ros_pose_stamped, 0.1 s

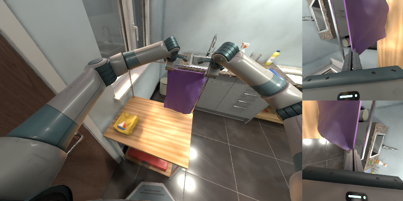R 767 -326 1272, 64 -19 -74, 71 -21 67, 3. L 833 -102 1272, 64 -19 -75, -72 21 -67, 3. Base. Head 4 45. Camera 139 4 1629, 70 5 -71, 7 -100 0
right_pose: {position: {x: 0.7669, y: -0.3259, z: 1.2720}, orientation: {x: 0.748, y: 0.559, z: 0.215, w: 0.286}}
right_gripper: {position: 0.0026}
left_pose: {position: {x: 0.8330, y: -0.1017, z: 1.2718}, orientation: {x: -0.560, y: 0.748, z: -0.285, w: 0.214}}
left_gripper: {position: 0.0030}
base: {forward: 0.0000, left: 0.0000, turn_left: 0.000}
head: {pan: 0.071, tilt: 0.785}

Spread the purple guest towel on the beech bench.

right_pose: {position: {x: 0.7665, y: -0.3264, z: 1.2493}, orientation: {x: 0.748, y: 0.559, z: 0.215, w: 0.286}}
right_gripper: {position: 0.0000}
left_pose: {position: {x: 0.8328, y: -0.1013, z: 1.2483}, orientation: {x: -0.560, y: 0.748, z: -0.284, w: 0.215}}
left_gripper: {position: 0.0007}
base: {forward: 0.0000, left: 0.0000, turn_left: -0.001}
head: {pan: 0.071, tilt: 0.787}
